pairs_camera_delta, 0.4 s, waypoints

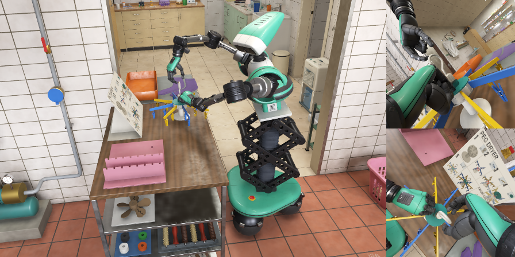R -84 -293 1850, 35 72 60, -82 54 -18, 34, tips 15 22 124, 23 72 125, 6 72 125, -10 40 66, -22 39 60. L -56 -162 1897, -41 34 85, 45 88 -13, 0, tips 21 -44 80, 17 -48 125, 6 -44 74, -10 -40 66, -22 -39 60. Base. Camera 907, -4 -87 -49

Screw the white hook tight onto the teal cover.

R: position x=+3 y=-6 z=+0 rotation rx=-2.5 ry=-49.1 rz=-28.1 grip=-1 thumb thumb_x=+0 thumb_y=+2 thumb_z=+0 middle middle_x=+0 middle_y=+0 middle_z=+0 ring ring_x=+0 ring_y=+0 ring_z=+0 little little_x=+0 little_y=+0 little_z=+0 | L: position x=+0 y=+4 z=+3 rotation rx=-0.3 ry=+0.2 rz=-0.3 thumb thumb_x=+0 thumb_y=+0 thumb_z=+0 index index_x=-1 index_y=+4 index_z=-1 middle middle_x=+0 middle_y=+1 middle_z=+0 ring ring_x=+0 ring_y=+0 ring_z=+0 little little_x=+0 little_y=+0 little_z=+0 | base forward=+0 left=+0 turn_left=+0.0
